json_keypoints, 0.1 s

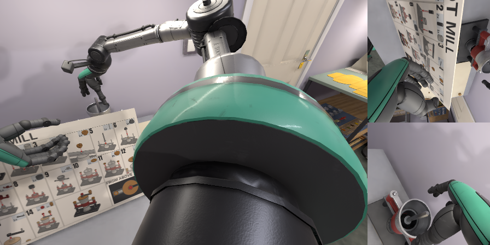R 525 -526 228, 1 -3 -100, 97 -25 2, 96, tips 15 -11 123, 24 104 125, 6 105 125, -10 40 66, -21 39 60. L 419 -286 284, -27 -95 -17, 1 -18 98, 30, tips 15 -24 124, 21 -69 126, 4 -69 125, -12 -70 122, -28 -72 109. Base. Head -73 38. Camera 44 -83 565, 20 -76 -62, -96 -29 4
{"right": {"points": [523.7, -522.3, 348.3, 468.8, -511.3, 227.4, 580.9, -540.8, 229.4], "thumb": [15.1, -10.6, 123.2], "index": [23.6, 104.0, 124.9], "middle": [5.8, 104.9, 125.1], "ring": [-10.0, 40.3, 65.8], "little": [-21.4, 38.6, 59.6]}, "left": {"points": [452.1, -172.7, 304.1, 419.5, -290.7, 308.0, 418.8, -281.7, 259.1], "thumb": [15.3, -24.3, 124.3], "index": [20.9, -69.2, 125.6], "middle": [4.1, -68.9, 125.4], "ring": [-12.4, -69.8, 121.7], "little": [-27.5, -72.0, 109.1]}, "base": [0.0, 0.0, 0.000], "head": [-1.279, 0.660]}

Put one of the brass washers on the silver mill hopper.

{"right": {"points": [523.3, -522.7, 362.9, 468.0, -511.8, 242.2, 580.1, -541.3, 243.8], "thumb": [15.5, -11.1, 123.5], "index": [23.5, 103.6, 124.7], "middle": [5.8, 105.5, 125.0], "ring": [-10.1, 40.8, 65.0], "little": [-21.2, 38.5, 59.7]}, "left": {"points": [452.2, -172.6, 304.0, 419.7, -290.7, 307.9, 419.0, -281.6, 258.8], "thumb": [15.2, -24.4, 124.0], "index": [20.9, -68.4, 125.1], "little": [-27.5, -71.9, 109.1]}, "base": [-0.1, 0.0, 0.000]}
